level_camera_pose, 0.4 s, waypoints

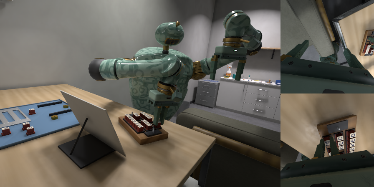R 87 245 558, -11 99 6, -88 -7 -47, 17. L 359 69 645, 0 100 0, -98 0 -19, 110. Base. Camera 301, 2 24 97, 100 -6 0
R522561389489599506412493453017 L590517411500600500402500481110 B500500500

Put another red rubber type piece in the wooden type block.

R521563390501600500412501453013
